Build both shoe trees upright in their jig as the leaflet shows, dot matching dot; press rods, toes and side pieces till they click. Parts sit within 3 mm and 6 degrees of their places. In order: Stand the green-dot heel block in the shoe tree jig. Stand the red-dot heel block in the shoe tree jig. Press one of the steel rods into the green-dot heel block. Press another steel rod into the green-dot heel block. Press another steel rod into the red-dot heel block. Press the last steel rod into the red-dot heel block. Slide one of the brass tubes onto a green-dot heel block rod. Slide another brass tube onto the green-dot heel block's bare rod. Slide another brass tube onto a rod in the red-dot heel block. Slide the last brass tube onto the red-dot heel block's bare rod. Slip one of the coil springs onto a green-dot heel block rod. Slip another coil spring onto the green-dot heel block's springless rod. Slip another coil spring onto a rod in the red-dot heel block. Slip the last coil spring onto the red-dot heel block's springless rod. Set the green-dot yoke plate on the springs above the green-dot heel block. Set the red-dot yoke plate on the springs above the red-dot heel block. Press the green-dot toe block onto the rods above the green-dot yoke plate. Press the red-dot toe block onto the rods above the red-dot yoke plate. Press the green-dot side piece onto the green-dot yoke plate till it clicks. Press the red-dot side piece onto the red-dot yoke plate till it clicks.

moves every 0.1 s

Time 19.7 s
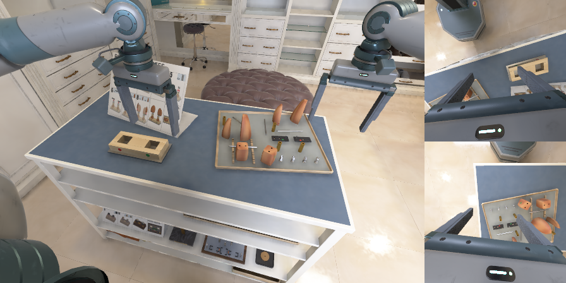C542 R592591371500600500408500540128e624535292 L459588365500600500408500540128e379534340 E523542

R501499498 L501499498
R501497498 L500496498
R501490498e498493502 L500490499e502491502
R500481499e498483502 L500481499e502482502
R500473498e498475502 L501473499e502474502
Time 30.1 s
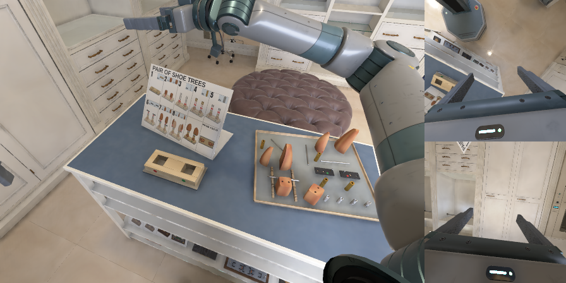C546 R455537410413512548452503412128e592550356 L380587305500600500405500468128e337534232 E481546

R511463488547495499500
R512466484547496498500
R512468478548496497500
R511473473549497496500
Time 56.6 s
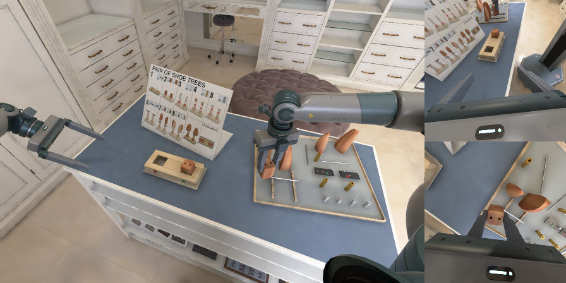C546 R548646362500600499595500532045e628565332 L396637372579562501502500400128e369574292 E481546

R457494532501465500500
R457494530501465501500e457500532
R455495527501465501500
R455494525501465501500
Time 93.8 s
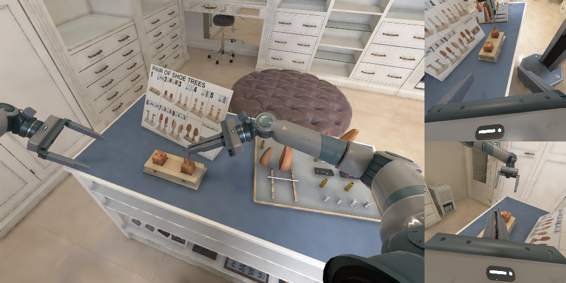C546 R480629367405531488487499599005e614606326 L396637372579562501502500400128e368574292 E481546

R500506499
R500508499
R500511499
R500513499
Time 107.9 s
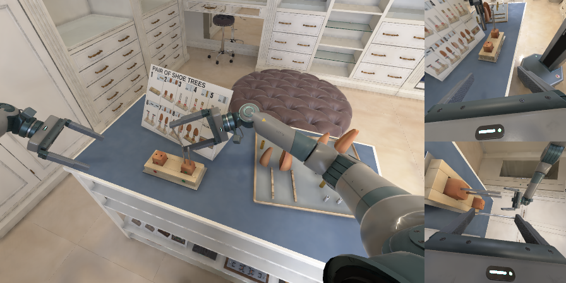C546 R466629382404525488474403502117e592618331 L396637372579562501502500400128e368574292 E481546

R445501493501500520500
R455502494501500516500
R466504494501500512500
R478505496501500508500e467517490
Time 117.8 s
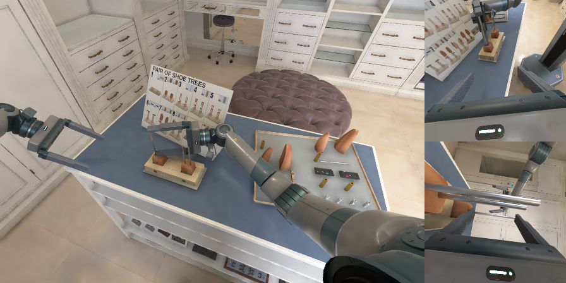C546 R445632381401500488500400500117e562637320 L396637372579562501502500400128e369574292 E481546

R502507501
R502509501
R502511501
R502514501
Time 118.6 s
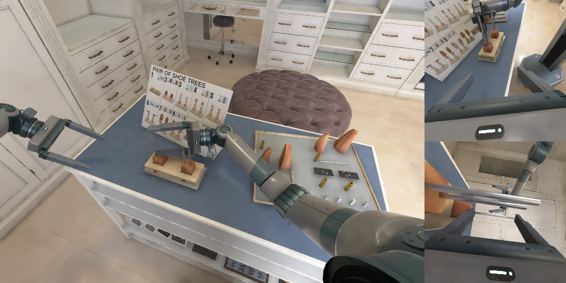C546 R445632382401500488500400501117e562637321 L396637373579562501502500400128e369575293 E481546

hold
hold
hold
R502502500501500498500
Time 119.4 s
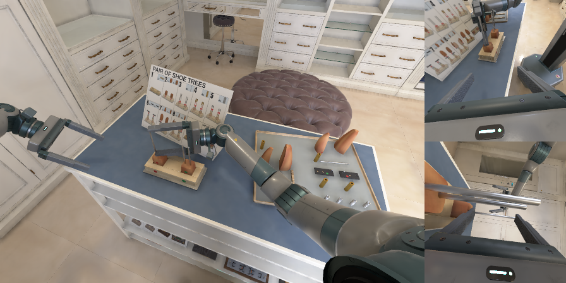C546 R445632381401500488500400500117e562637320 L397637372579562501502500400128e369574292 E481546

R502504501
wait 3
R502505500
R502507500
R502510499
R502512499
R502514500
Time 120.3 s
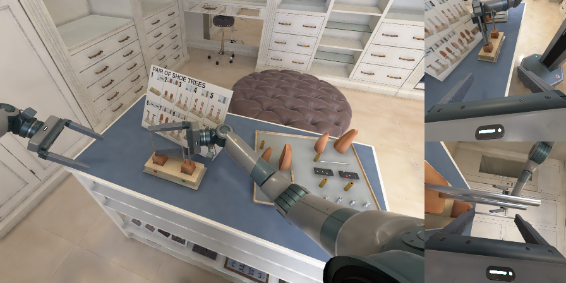C546 R445632382401500488500400500117e562637321 L396637373579562501502500400128e369575293 E481546

R502517500
R500500501500500500500
R501501500500500499500
hold
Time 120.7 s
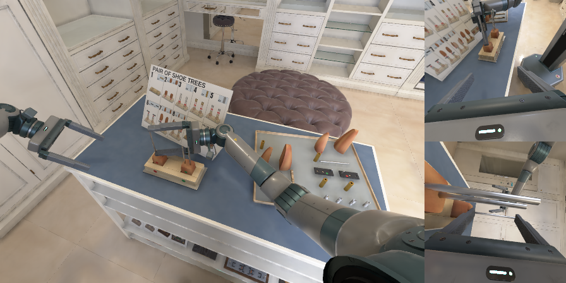C546 R445632381401500488500400501117e562636320 L397637373579562501502500400128e369575293 E481546

R501501499501500499500
hold
hold
R502502500501501498500
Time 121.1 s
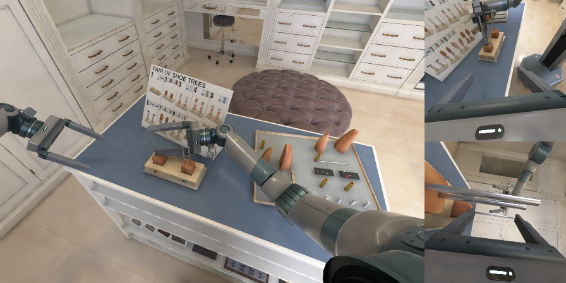C546 R445632381401500488500400500117e562637320 L397637372579562501502500400128e369574292 E481546

R502504500
hold
hold
hold
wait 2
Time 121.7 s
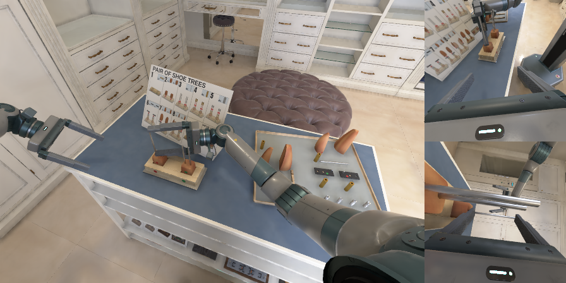C546 R445632381401500488500400500117e562637320 L397637372579562501502500400128e369574292 E481546

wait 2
R502505500
R503507500
R503510500
R503512500500500498500
R502514500
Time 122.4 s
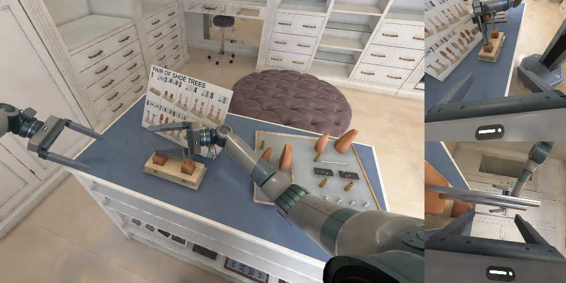C546 R445632382401499488501400500117e562637320 L396637373579562501502500400128e369575293 E481546

R502517500
R500500501500500500500
R501501501500500499500
hold
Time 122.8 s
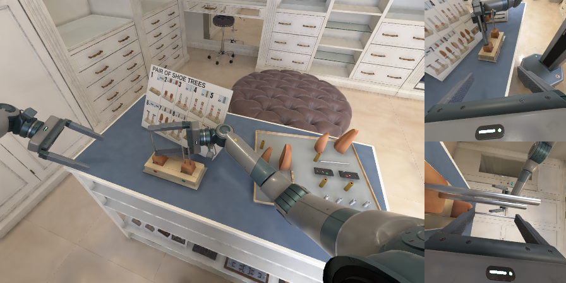C546 R445632381401500488500400501117e562637320 L397637373579562501502500400128e369575293 E481546

hold
R502501499
hold
hold
R502502499501500498500
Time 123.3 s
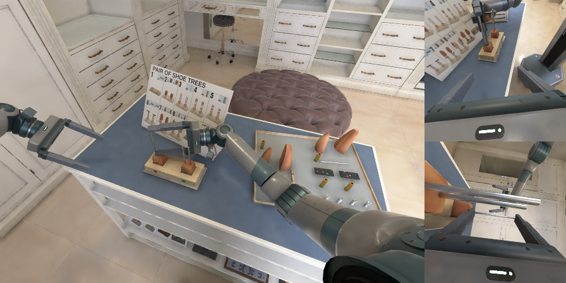C546 R445632381401500488500400500117e562637320 L397637372579562501502500400128e369574292 E481546

R502504499
hold
R503504500
hold
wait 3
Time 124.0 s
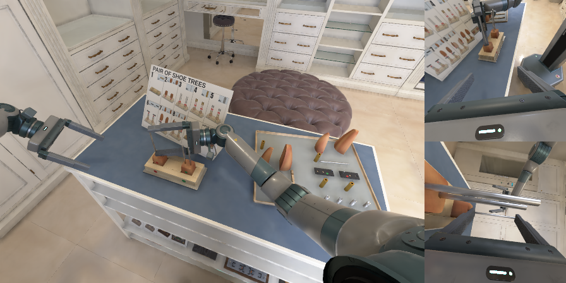C546 R445632381401500488500400500117e562637320 L397637372579562501502500400128e369574292 E481546

hold
R502505500
R503507500500500498500
R503509500
R503511500
R502514500
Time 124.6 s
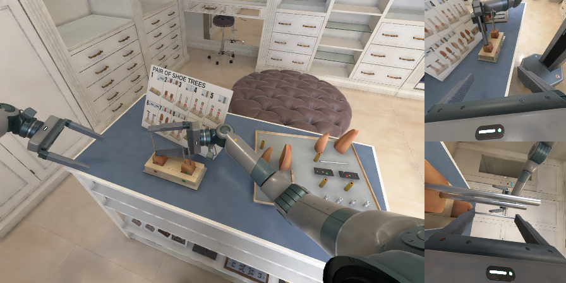C546 R445632382401499488501400500117e562637321 L396637373579562501502500400128e369574293 E481546

R502516500
R502518500
R501501500500500498500
hold
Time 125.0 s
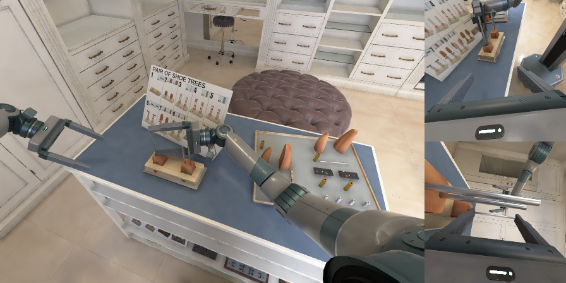C546 R445632382401500488500400500117e562636321 L396637373579562501502500400128e369575293 E481546

hold
hold
hold
hold
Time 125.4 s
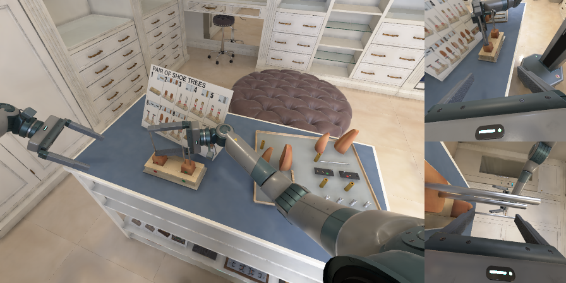C546 R445632381401500488500400500117e562636320 L397637372579562501502500400128e369574292 E481546

R503503499500501498500
R503504500
R503505499
hold
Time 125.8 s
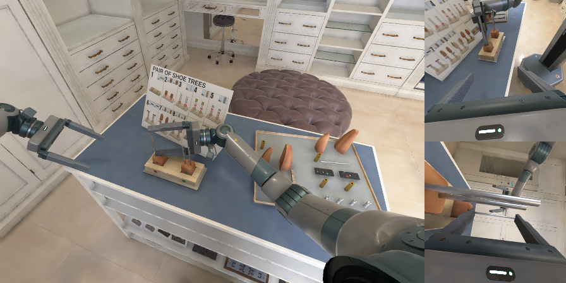C546 R445632381401500489500400500117e563637320 L397637372579562501502500400128e369574292 E481546

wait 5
R503506499
R504508499
R504510499
R503512499
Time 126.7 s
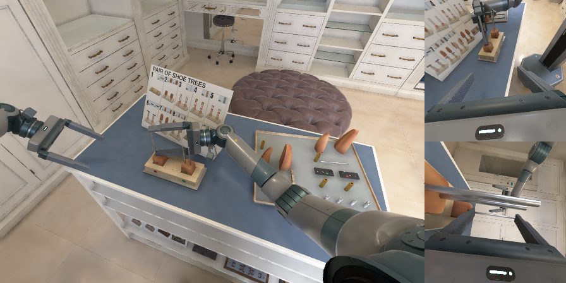C546 R445632381401499489501400500117e562637320 L397637372579562501502500400128e369574292 E481546

R503515499
R503517499
R503519499
R500500501500500500500
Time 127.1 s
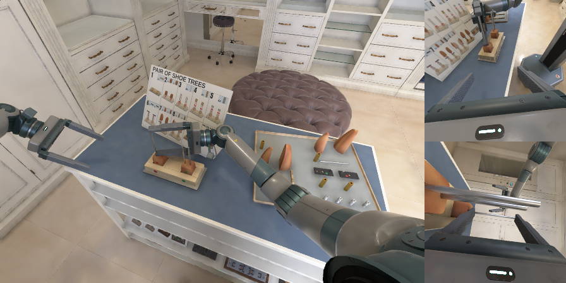C546 R445632382401499489501400500117e562637321 L396637373579562501502500400128e369575294 E481546

hold
hold
hold
hold
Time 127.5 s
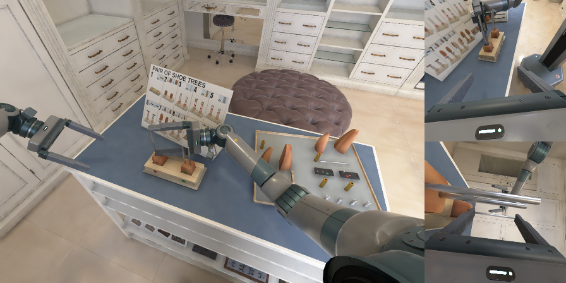C546 R445632381401499489501400501117e562637319 L397637372579562501502500400128e369574292 E481546

hold
R501502499
R501503500
hold
R501504500
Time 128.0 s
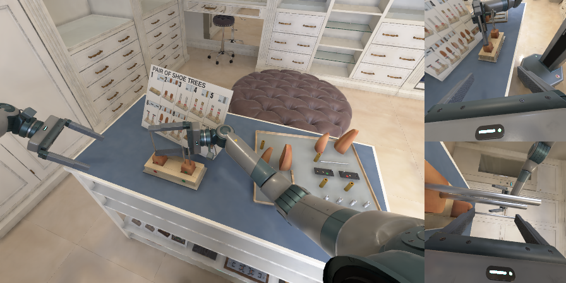C546 R445632381401499489501400500117e562637320 L396637372579562501502500400128e369574292 E481546

hold
hold
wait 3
R501494499
R501483499501500499500
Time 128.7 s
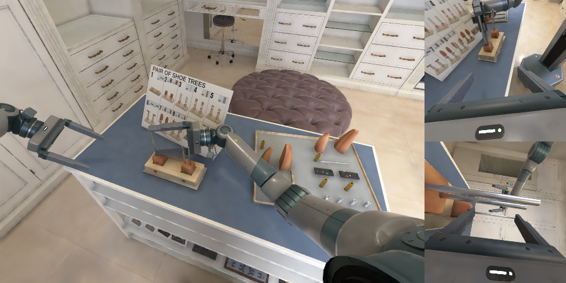C546 R445632381401499489501400500117e562637320 L396637372579562501502500400128e369574293 E481546

R501464499501500498500
R502450497501500496500
R504442495502500494500
R507442493503499492500
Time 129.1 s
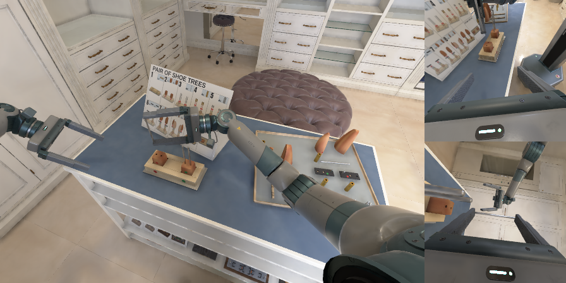C546 R446614380401505489495400498117e568632325 L397637372579562501502500400128e369574292 E481546

R517453487504499485500
R529468479506498477500
R539485474507498472500
R545499471508497469500
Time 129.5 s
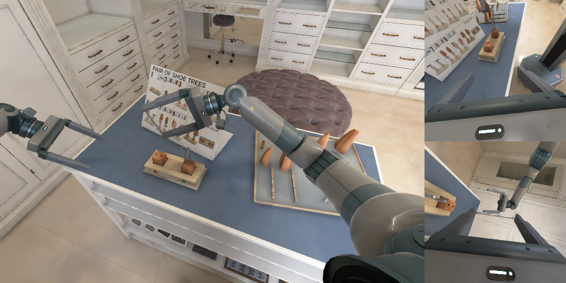C546 R456604373406534489467406491117e583616336 L397637372579562501502500400128e369574292 E481546

R547508471507497468500
R548511471507497467500
R548515472507497467500
R549519473507496467500
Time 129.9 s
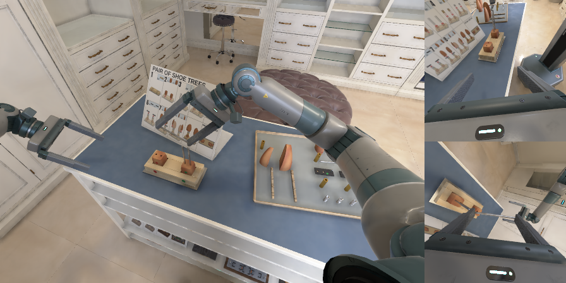C546 R473608363427568492434427482117e594599343 L396637372579562501502500400128e369574292 E481546

R550524473507496467500
R551528474506496466500
R551533474506496466500
R550536475505495466500
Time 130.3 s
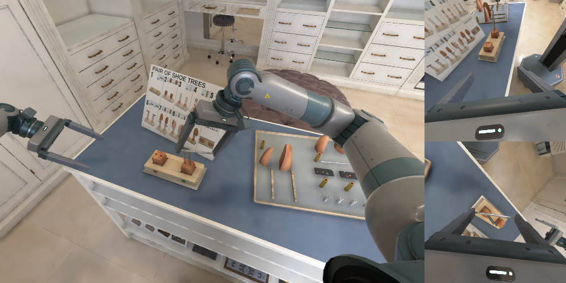C546 R490619354461592496412461474117e596589347 L397637372579562501502500400128e368574292 E481546

R548541476505495468500
R545544478504495470500e488492508
R537550481503496476500e492500503
R528554486502498483500e495510498
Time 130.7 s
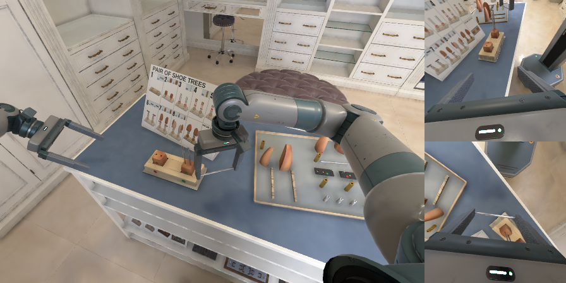C546 R505636347494600499405494469117e593586349 L397637372579562501502500400128e369574292 E481546

R517559490501499490500
R510560494
R505557497
R503551498
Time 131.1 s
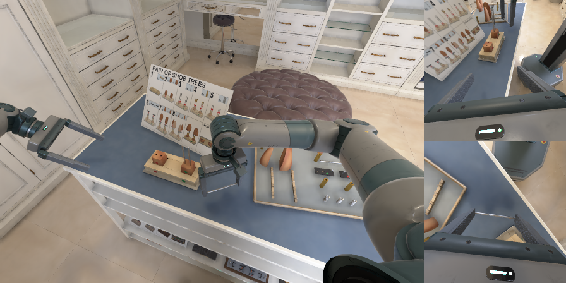C546 R509657345500600499405500468117e593595345 L397637372579562501502500400128e368574292 E481546

R502540499
R501528499
R500518499
R500510499
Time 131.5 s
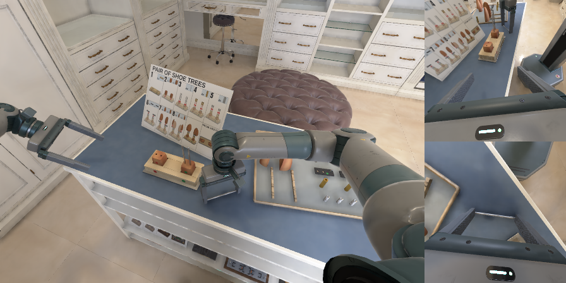C546 R509667345500600500405500468117e594600342 L396637372579562501502500400128e368574292 E481546

R500505499
R500501499500500500511
hold
hold
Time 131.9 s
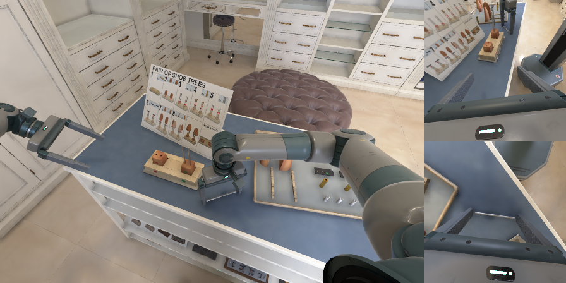C546 R509668345500600500405500468128e594601342 L397637372579562501502500400128e369574292 E481546

R501499499
hold
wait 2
R499494499501504499500
R498488499502509497500
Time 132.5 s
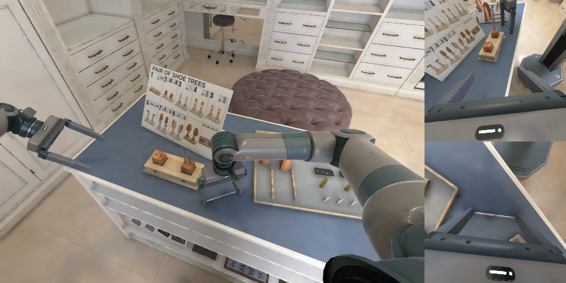C546 R509667345501600500404501471128e594600342 L396637372579562501502500400128e368574292 E481546

R496486498504516495500
R495487497504523494500
R494489497505528493500e473498510
R494490497506530492460e470488516
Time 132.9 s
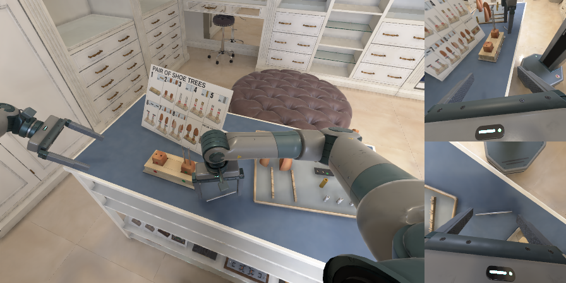C546 R507663344509599504400509500128e587601345 L396637372579562501502500400128e369574292 E481546

R494491497507531492460e468480519
R494491497508531493460e468477519
R494491497509531493460e468476518
R494491497509530494460e467475517
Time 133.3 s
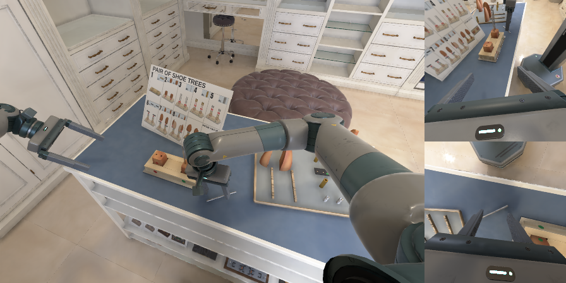C546 R505661343521597508409516539054e575594351 L397637372579562501502500400128e369574292 E481546

R494490496510530494460e466474516
R494490497510530494476e465473514
R494490497512530494500e464472513
R494491497513529495500e463472511
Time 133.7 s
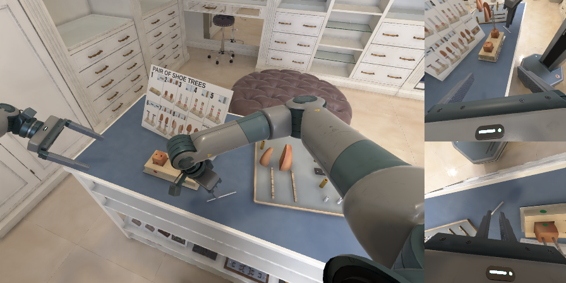C546 R502657343532594512431515571024e563584357 L397637372579562501502500400128e369574292 E481546

R494491496514528495500e462472509
R495491497513527495500e464471507
R496493497511523496500e468473505
R497495498509518497500e474478503
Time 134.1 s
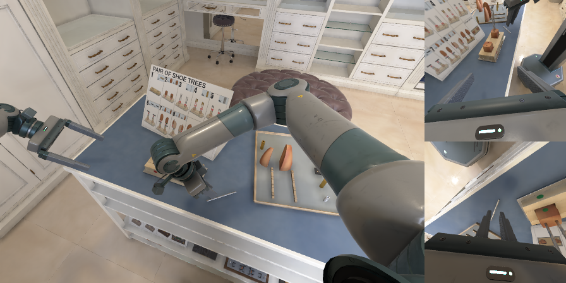C546 R500655342542590514458505591024e550574360 L397637372579562501502500400128e369574292 E481546

R498499498507513498500e481484502
R499501498505509499500e486488501
R500502499e491490501
R501502499e494490501
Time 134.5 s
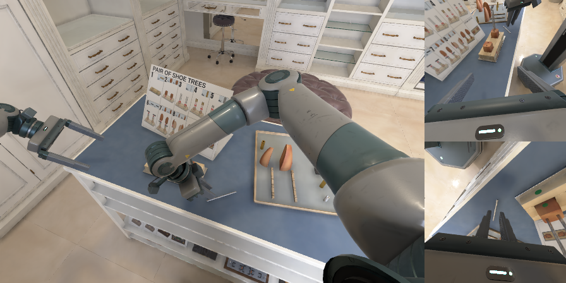C546 R500655341545588515468501595024e544569360 L397637372579562501502500400128e369574292 E481546

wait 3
R501499499
hold
hold
R502499500
hold
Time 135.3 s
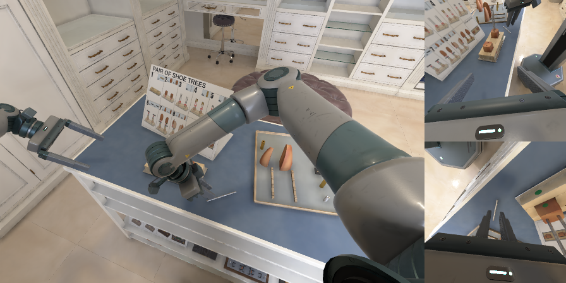C546 R500656342545588515468501595024e544567360 L397637372579562501502500400128e369574292 E481546

hold
hold
R501508500
R501517500
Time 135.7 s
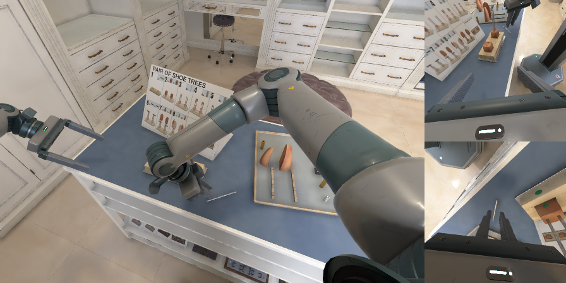C546 R500657342545588515468501595024e544567360 L397637372579562501502500400128e369574292 E481546

R501525500500501500500
R501526501
R502523500
R501516500
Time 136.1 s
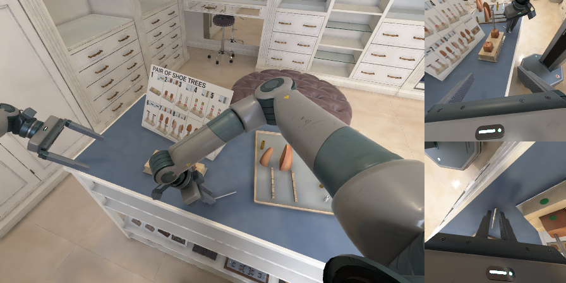C546 R500666342545588514469501595024e543573359 L397637372579562501502500400128e369574292 E481546

R501508499
hold
hold
R501501500500500500476
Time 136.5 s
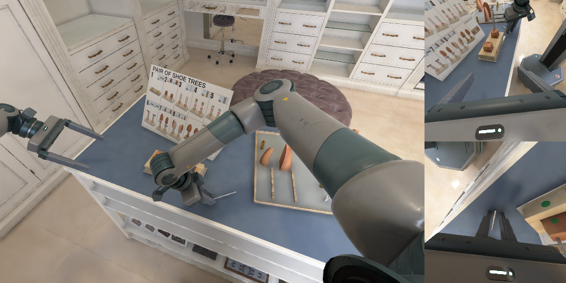C546 R500667342545588515468500595024e543575359 L397637372579562501502500400128e369574292 E481546

hold
hold
hold
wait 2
R502491498499500502500
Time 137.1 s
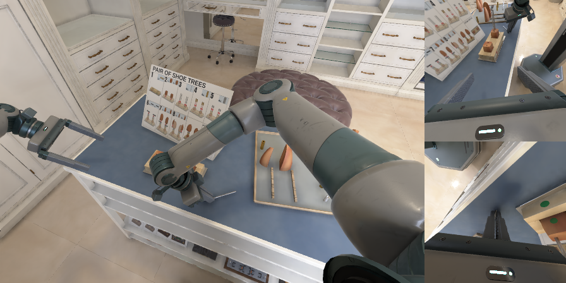C546 R499667343545588515468500595005e542574359 L397637372579562501502500400128e369574292 E481546

R501479498499500504500
R499461500499501506500
R496450500499501508500
R489443502498501512500
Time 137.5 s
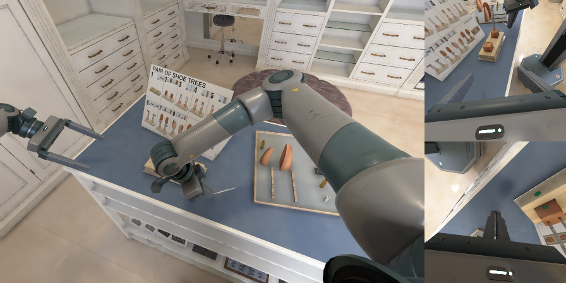C546 R499656342539591514469499595005e548567361 L397637372579562501502500400128e369574292 E481546

R480443504498501517500
R466451509497502524500
R454460513495503529500
R447468517494503532500e534496499
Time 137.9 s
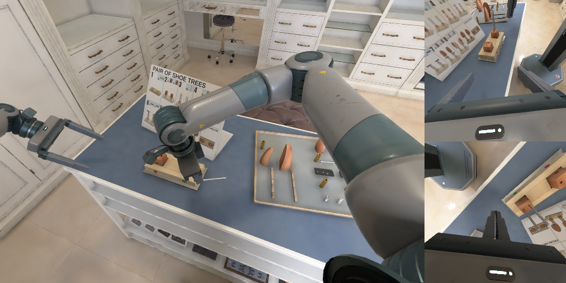C546 R488638345514599510472495596005e559558362 L397637372579562501502500400128e369574292 E481546

R445472521494503533500
R447474525494503534500
R450474529494503535500
R454472533493503535500
